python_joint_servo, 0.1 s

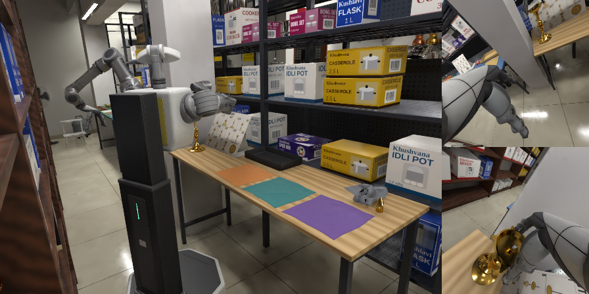R joints 84 0 -49 64 72 -69 0, 641 291 265, -4 4 -100, 27 96 3, 104, tips 9 -10 133, 25 112 135, 7 113 135, -11 44 71. L joints 136 75 94 102 -105 -84 -148, 100 652 269, 0 0 -100, -100 0 0, 104, tips 9 10 133, 25 -112 135, 7 -113 135, -11 -113 131. Torso joints 730. Base. Camera -914 -985 597, 79 54 -28, 55 -83 -6
right.servo_j([1.469, 0.004, -0.864, 1.123, 1.258, -1.200, -0.007])
right.gripper.move(0.104)
right.move_thumb(0.009, -0.010, 0.133)
right.move_index(0.025, 0.112, 0.135)
right.move_middle(0.007, 0.113, 0.135)
right.move_ring(-0.011, 0.044, 0.071)
left.servo_j([2.373, 1.311, 1.633, 1.785, -1.827, -1.470, -2.575])
left.gripper.move(0.104)
left.move_thumb(0.009, 0.010, 0.133)
left.move_index(0.025, -0.112, 0.135)
left.move_middle(0.007, -0.113, 0.135)
left.move_ring(-0.011, -0.113, 0.131)
torso.move(0.730)
base.move(0.000, 0.000, 0.000)

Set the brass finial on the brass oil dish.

right.servo_j([1.488, 0.007, -0.852, 1.121, 1.268, -1.214, -0.003])
right.move_index(0.025, 0.113, 0.135)
right.move_ring(-0.011, 0.044, 0.070)
